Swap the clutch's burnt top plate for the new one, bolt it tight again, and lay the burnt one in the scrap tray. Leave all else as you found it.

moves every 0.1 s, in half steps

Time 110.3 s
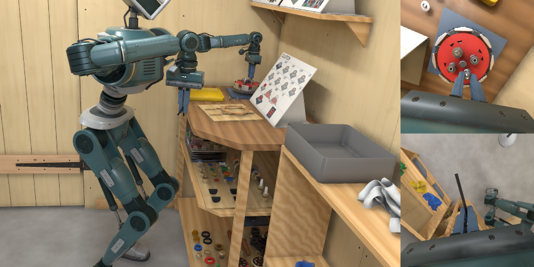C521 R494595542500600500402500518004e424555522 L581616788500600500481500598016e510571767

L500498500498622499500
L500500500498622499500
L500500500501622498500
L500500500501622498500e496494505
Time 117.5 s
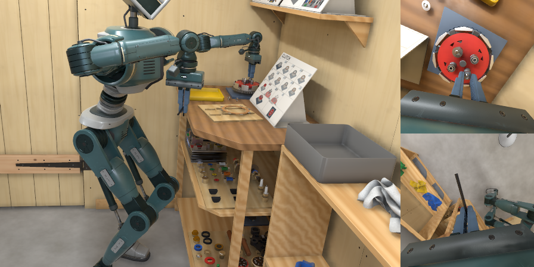C521 R494595542500600500402500518004e425555522 L581615788500600500479500598016e510571767

L500500500500622500500
L500500500500622500500
L500500500500622500500
L500500500500622500500
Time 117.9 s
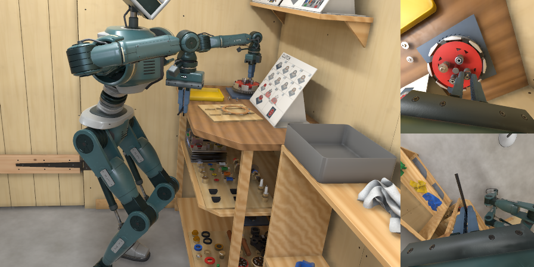C521 R494595542500600500402500518004e425555522 L581615788500600500564500577016e510571767

L500500500500622500500
Re500500500 L500500500500622500500e499492502
L500500500498622499500
L500500500498622499500
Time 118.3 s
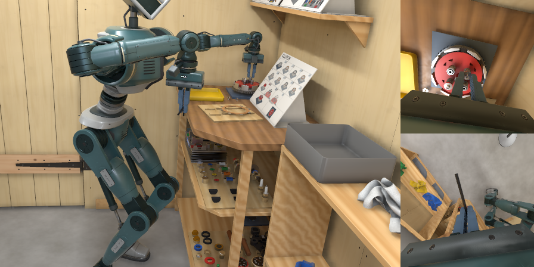C521 R494595542500600500402500518004e425555522 L581615788500600500600500498016e510570767

L500500500500622500500
L500500500500622500500
L500500500500622500500
L500500500500614500500
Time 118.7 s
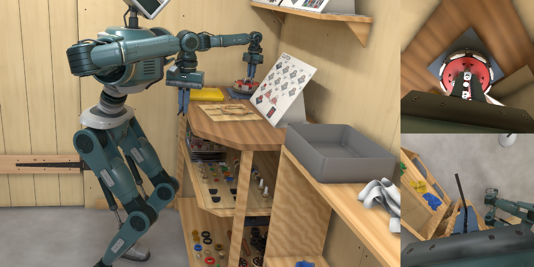C521 R494595542500600500402500518004e425555522 L581615788500600500561500421016e510570767

L500500500500572500500
hold
L500500500500504500500
hold
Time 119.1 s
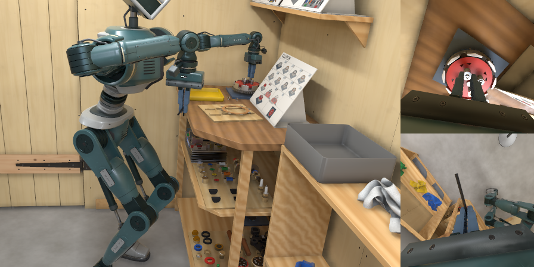C521 R494595542500600500402500518004e425555522 L581615788500600500543500410016e510570767

hold
L500500500500498500484
hold
L500500500500500500500
